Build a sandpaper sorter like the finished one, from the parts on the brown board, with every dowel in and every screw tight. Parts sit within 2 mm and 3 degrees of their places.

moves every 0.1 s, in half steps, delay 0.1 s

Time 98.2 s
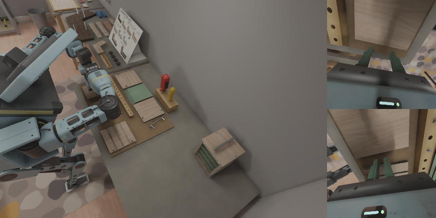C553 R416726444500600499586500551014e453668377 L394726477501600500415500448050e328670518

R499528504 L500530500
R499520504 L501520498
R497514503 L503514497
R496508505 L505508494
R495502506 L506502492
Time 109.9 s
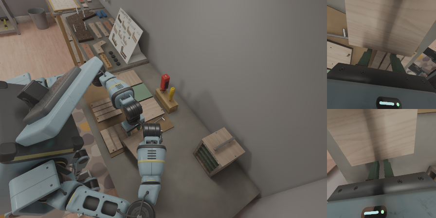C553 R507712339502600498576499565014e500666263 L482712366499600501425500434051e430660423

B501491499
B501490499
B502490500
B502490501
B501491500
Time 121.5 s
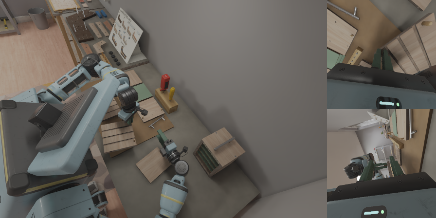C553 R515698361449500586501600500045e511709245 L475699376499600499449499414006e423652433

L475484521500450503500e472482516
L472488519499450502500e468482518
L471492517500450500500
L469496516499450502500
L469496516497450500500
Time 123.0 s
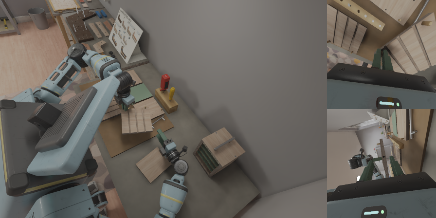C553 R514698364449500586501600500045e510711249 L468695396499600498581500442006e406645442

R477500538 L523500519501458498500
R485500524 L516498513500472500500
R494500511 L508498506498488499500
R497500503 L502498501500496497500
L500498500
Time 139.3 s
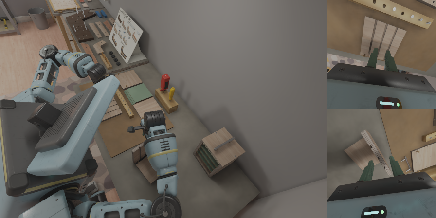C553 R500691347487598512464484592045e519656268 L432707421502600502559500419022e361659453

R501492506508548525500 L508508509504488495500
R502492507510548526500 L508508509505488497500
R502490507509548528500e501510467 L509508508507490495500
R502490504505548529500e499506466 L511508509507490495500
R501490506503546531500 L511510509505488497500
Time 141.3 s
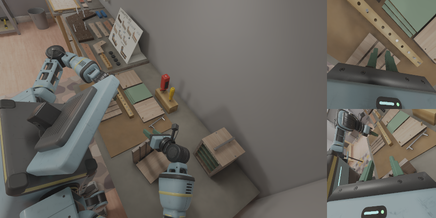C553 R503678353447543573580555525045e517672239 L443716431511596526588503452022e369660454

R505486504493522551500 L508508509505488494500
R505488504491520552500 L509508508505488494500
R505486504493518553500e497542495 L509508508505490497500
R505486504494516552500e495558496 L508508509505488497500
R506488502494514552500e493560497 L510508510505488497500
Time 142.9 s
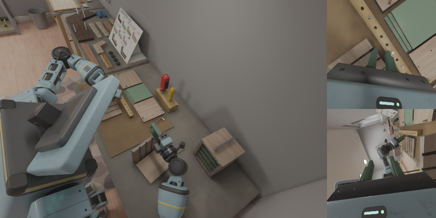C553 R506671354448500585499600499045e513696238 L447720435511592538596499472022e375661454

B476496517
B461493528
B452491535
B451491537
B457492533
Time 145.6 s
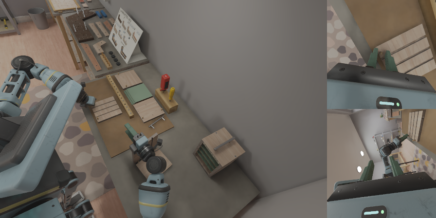C553 R477671351436500577499600499045e501697237 L407727423506591541599499487022e334664431

hold
L500500500
L500500500500500500478
hold
hold
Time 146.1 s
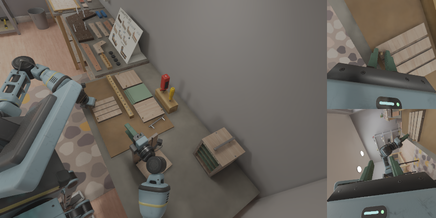C553 R477671351436500577499600499045e501697237 L407728423506591541599499487012e334665431

hold
hold
hold
L503462500500508500500
L508424496500518500500
L524412489498532499500e489462494
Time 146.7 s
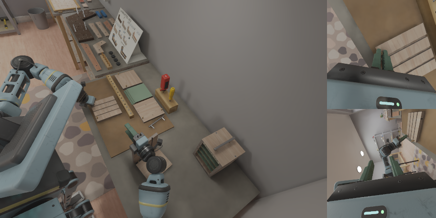C553 R477671351436500577499600499045e501697237 L408722423507591540598500483007e333664431

L539418483500544500500e505462494
L553424479501550498500e515464494
L560432477500550497500
L561434475500550497500
L561434475500550497500
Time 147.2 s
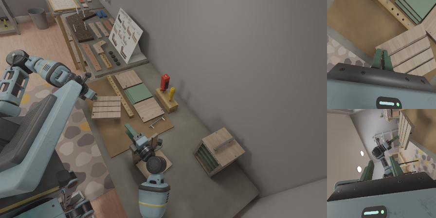C553 R477671351436500577499600499045e501697237 L420702417523591534582500443007e335654429

L563432473500550497500
L561434472498550499500
L558436473500550500500
R499500502 L558434473501550498500e536474491
R486500514 L560432471500550497500e540474489
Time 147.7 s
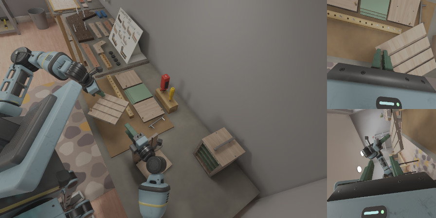C553 R477671351436500577499600499045e501697237 L436684410536591520547501412007e345648428

R473498530 L558434473498548499500e544476487
R468500536 L554440474498546499500
R472500534 L547446477498542499500
R482498522 L531462484500528500500
R491500511 L516482493500514500500
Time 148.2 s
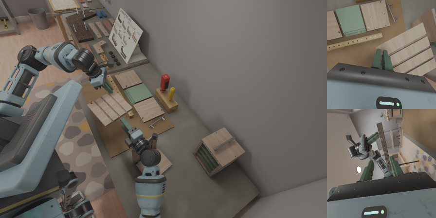C553 R470670359436500576499600499045e502698244 L451668403541591503507500400007e357642424

L505492497
L500498500
L499498502498500499500
hold
hold
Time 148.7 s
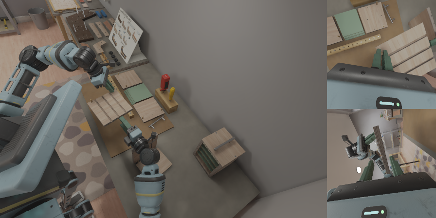C553 R470671360436500577499600499045e502698245 L452667403541591502503501400007e359642423

hold
R483508525506498499500
R465512546508496499500
R461510551506496499500e497510552 L500500500
R467504540
R471500533
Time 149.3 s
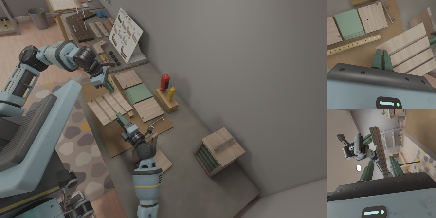C553 R464672368434497575499600503045e501700254 L452667403541591502503501400007e359642423

R470498530 L498498499497500500500
R482498519
hold
L501498498498500499500
R500500497500500500460
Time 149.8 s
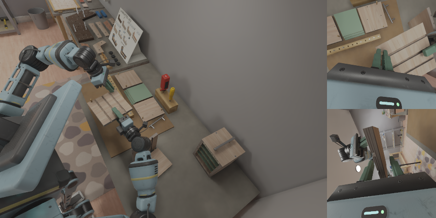C553 R458672374434497575499600503045e501700260 L452667403541591501503500400007e359642423

R498500499500500500460
R500500500500500500460
R500500500500500500472
hold
hold
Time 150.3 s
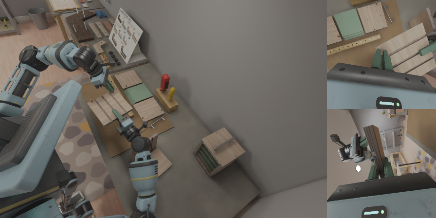C553 R458672374434497575499600503015e501700260 L452667402541591501503500400007e359642423

hold
hold
L500500500500500500514
hold
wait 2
L500484500
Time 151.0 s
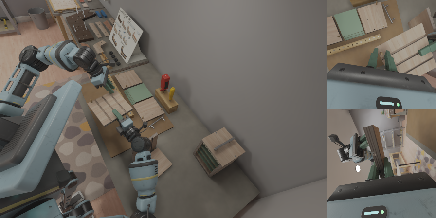C553 R458673374434498575500600503015e501699260 L452667402541591501503500400021e359642423

L500454500
R512484489497500495500 L485448516
R534460471484500485500 L455470546e455498508
R551442459472502477500 L434492572e431516519
R556438453469502475500 L426498579e429518517
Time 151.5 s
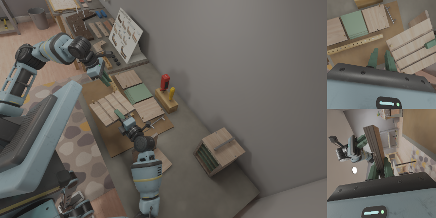C553 R464667369434509575507600494015e504693258 L446659409541591501503500400021e356640423

R563444448472500475500 L456512544500506500540
R569454443472500475500 L510538488498514499540
R573468438472500475500e499432479 L550558445500522497540
R578484435470500476500e496442479 L561564431500524497533
R580494433472500475500e496452479 L558564431500524497500
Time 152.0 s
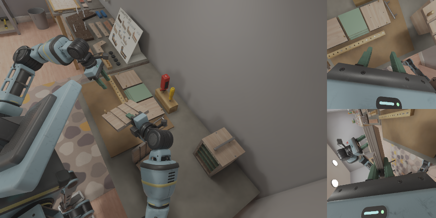C553 R481655354441545567531589466015e506669250 L445667410542590496491500400059e349645426

R581504432472500475500e496462486 L557564433498524499500
R581512432472500475500e494466485 L557562433498524499500
R583514433472500475500 L557558433498524496500
R580528433472502475500 L555562432498524496500
R574546437472500475500 L556562434500522497500
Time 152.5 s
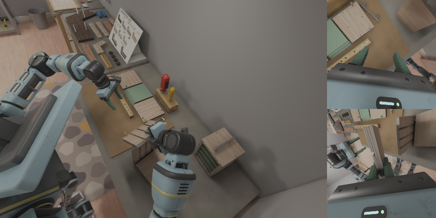C553 R503657335456574550549567444015e505657246 L460684391542589485469499405070e364651425

R568566444469500475500 L556562434500522497500e561526482
R559582453469500475500 L557562433498524496500e562524478
R548592459472500475500 L556562434498524496500
R544594461472498475500 L556562434500524497500
R543594463469498475500 L556562434500524497500
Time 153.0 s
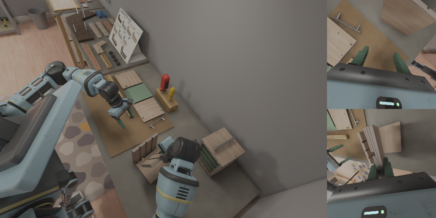C553 R521680319479595523562532428015e504659242 L477703371539588474446499416070e385662418

R543592463469500475500e500516490 L556562434500524497500
R538594466472500477500e502518491 L553562435500524497500
R527592473478500480500e502518491 L554560433498522496500
R517572483484500485500 L547566442498520496500
R508532493492500494500 L531574461500516497500e535542464
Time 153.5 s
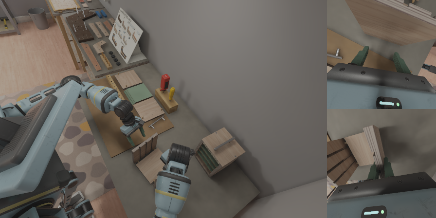C553 R529703312498600501566502425015e505663240 L490718355535587466431500428070e399671408

R500504500 L516562480500512497500e522530476
L508536491
L503516497500502500500
hold
hold
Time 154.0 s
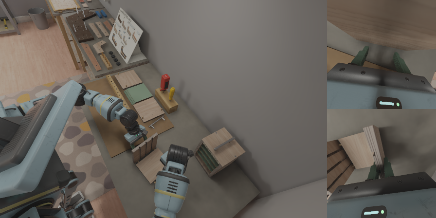C553 R529705311499600499566500425015e505664240 L494730351533587463425500434070e404678402

hold
R500498500
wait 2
R497504500 L505512494498500499500
R497508500501500498500 L509522489496502499500
R497508500 L507520488
R498506499 L506508492
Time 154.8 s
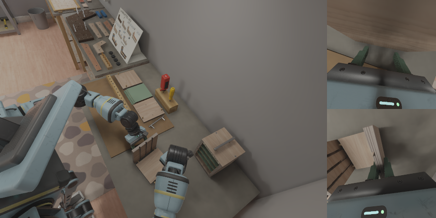C553 R529706311499600500566500424015e505665240 L495733349533586461425499434070e406681400

hold
R500500500 L501500498
hold
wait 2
R499500502
R497500503
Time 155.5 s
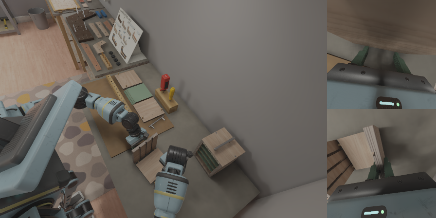C553 R529707311499600500566500425015e505665240 L496733348533586461425499434070e406681400

R496500505
R496500505
R496500505
R496500505
R495500506
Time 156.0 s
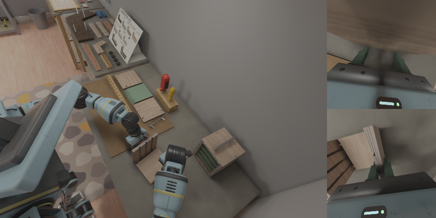C553 R528707312499600499566500425015e505665240 L496733348533586461425499434070e406681400

R495500506
R495502506 L501500498
R492502509
R491504511 L503500497
R490504512
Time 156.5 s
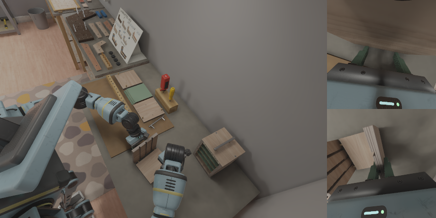C553 R527707313500600499565499424015e505665241 L496733348533586461425499434070e406681400

hold
hold
R494506508
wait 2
R496506505
R499506502503498503519 L501500498
R499506502
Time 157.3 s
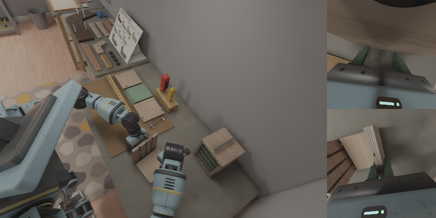C553 R527707314500600499565499424015e505665242 L496733348533586461425499434070e406681399

R499506502
hold
R501494498
R500470500
R500444500
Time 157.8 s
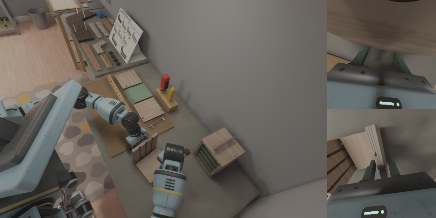C553 R527706314499600499566500425034e505666241 L496733348533586461425499434070e406681399

R500432500
R504434498503496500536
R525448492510474500500
R544464487518450499500
R552472483524440499500e496496473
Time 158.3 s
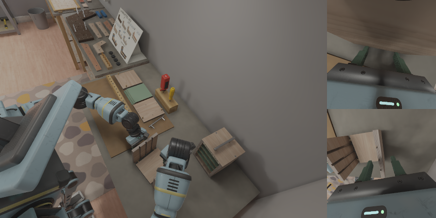C553 R531690313499600507579505439065e505661241 L496733348533586461425499434070e406681399

R552472483524438499500
R554472482524438496500
R551480482524438496500
R545504482524438499500 L500500500
R533528485524436499500
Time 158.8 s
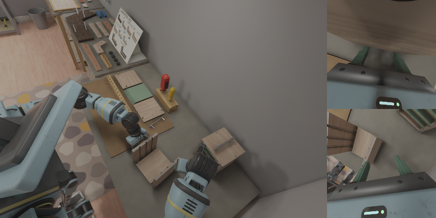C553 R544684308491596525599512489070e504661238 L496733348533586461425499434070e406682399

R512546492524436496500
R494556498524438496500
R483560502524438499500e500532487
R477562502524440499500e499528486
R471572505520452498500
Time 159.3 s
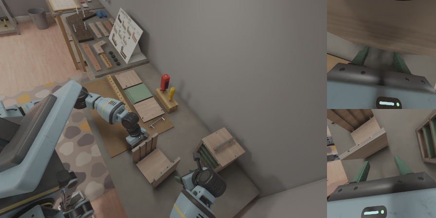C553 R544698307474589537588506548070e505669236 L496733348533586461425499434070e406681400

R468582505511468499500
R467590506506484499500
R464596507
R465592505
R469582506
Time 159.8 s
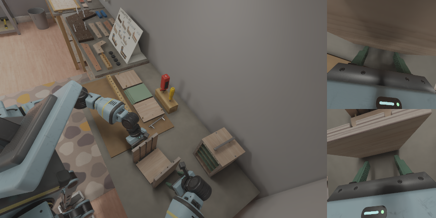C553 R535722308467587537576501565070e503679230 L496733348533586461425499434070e406682400

R481556505
R492528501
hold
R500502500
hold
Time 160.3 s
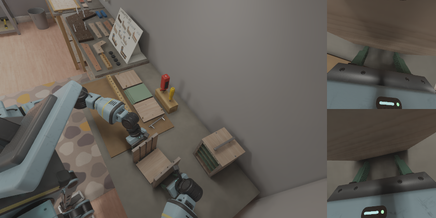C553 R532732309467587537576501565070e502684228 L496733348533586461425499434070e406682400

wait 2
R492506507e500496500 L503500497
R487512513502500501500e500498503 L506500492
R487510513 L509500489
R487506513 L511500486
R485502516 L512498482
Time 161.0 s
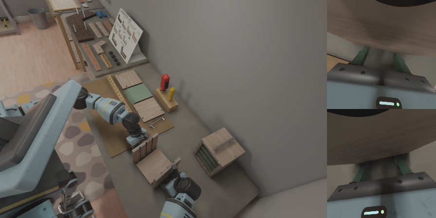C553 R530734310467587537576501565070e502684228 L497733348533586462425499434070e407681398

R484500520 L515498479
R481500523 L516496474
R480498525 L517496473
R476498527 L518496471
R475498528 L518496468
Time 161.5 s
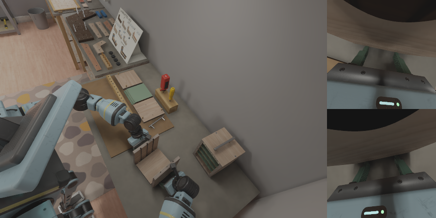C553 R529734311468588536576501565070e502684229 L498734347532587463425499434070e409681396

R472500531 L515496469
R471500533
R472500531506498505500
hold
hold
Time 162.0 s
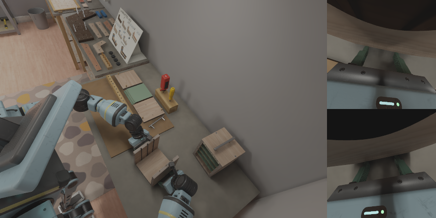C553 R528734312469588535576501565070e502684229 L499734347531588464424499434070e410681395

hold
L516494467
R477498528
L516494467
hold
hold
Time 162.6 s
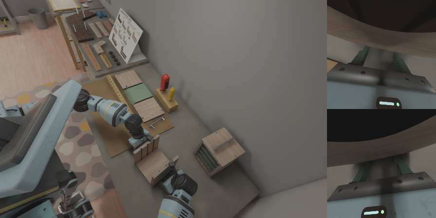C553 R528734313469588535576501565070e502684229 L499734347531588464425499434070e410681394

L516496467
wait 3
R481500521 L510494472
R487500513 L505494478
R492500507 L500496487
R500498500 L495496496
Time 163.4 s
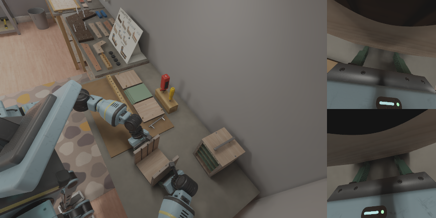C553 R528734313468587537576501565070e502684229 L498733346532587462424499434070e409681396

R509486489 L488486508
R519468479502496501466 L478472524498500499460e476484532
R529436483501482493500 L464462541498500499460e464476548
R533410491500464484500e514462534 L450462552498500499460e451478558
R535400495498456483500e515452548 L442462562499500502469e442480559
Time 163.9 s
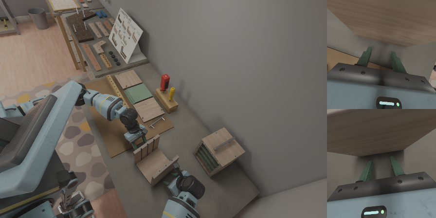C553 R533724309467588535569498572040e503682229 L492727352534586461425500434046e404679403

R537398496498454483500 L442462562499500502500e440480555
R537400496498454483500 L447462560
R532398498498454483500 L445460561
R522398508499454482500 L444462560
R505404522499456482500 L444462560
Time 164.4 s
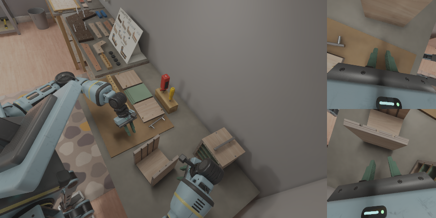C553 R542696309469593520532490594036e506669245 L477716369533586461425499434023e388674417

R476426540498454483500e490428538 L444462560e440480533
R446454554497454482500e489434520 L444462560e439478531
R427484559499456482500e494464511 L444462560
R420510561498456483500e495486509 L447462560
R418522560500456484500 L447462560
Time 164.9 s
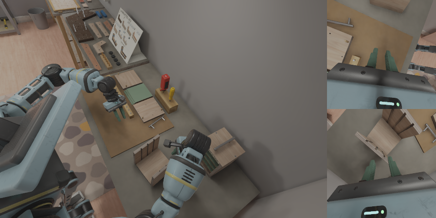C553 R530682321480598507487490599036e504654255 L462706386533586461425499434023e371669426

R418524560500456484500 L444462560
R418524560500454484500 L444462560
R419524558500456484500 L447462560
R428530555500460484500e494498539 L449464557e448484507
R442532543500466487500e495500532 L454470550
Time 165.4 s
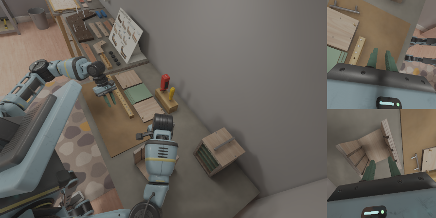C553 R508689338494600501447496585036e503654262 L447695402533586461425499434023e355667430

R463522527501476493500e497502523 L468480533
R481512513500490497500 L486490514
L498496506
R500502500500500500500
L500500500
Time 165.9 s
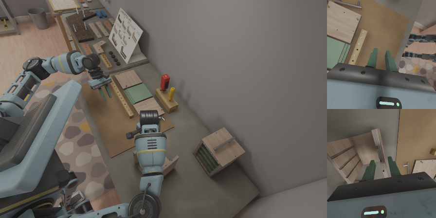C553 R501693343499600500435500576036e502654268 L441691409533586461424499434023e348665431

hold
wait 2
R500460484500524510534 L520514478500500500540
R501422467502550520500 L541528456500500500540
R511412455502562523500 L550534445500500500539
R520426450501562524500e499478453 L548532447
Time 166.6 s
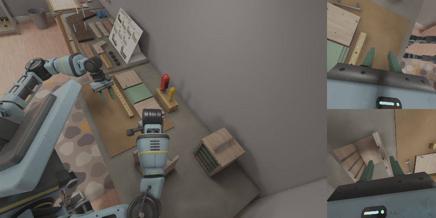C553 R501685340493600501450495586053e502652265 L445694404533586461424499434045e352666430

R540460447501560524500e503492443 L547532448
R560498445501560524500e506510438 L549532449
R571526447501562524500e508526437 L550532448
R572540453502562523500 L550532448
R570546459502560523500 L549530449
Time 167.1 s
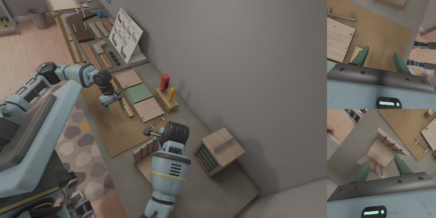C553 R513678325474596513508489599070e503652250 L459703390533586461425499434070e366669428

R571550460502560523500 L546532450e552506480
R570554461502560523500 L546532450e554504477
R570554461501560521500 L549530449e554508474
R571554463501552518500 L549532449e554512472
R571556460500540516500 L549532449e554512469
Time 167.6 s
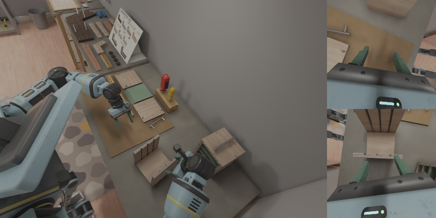C553 R532691314467589532563495578070e504662238 L472712375533586461425499434070e380671422

R566566460501522508500 L547532448
R553576466 L547532448
R522584479 L549532449
R485588496e498530477 L547532451
R453580513e494524467 L546532450
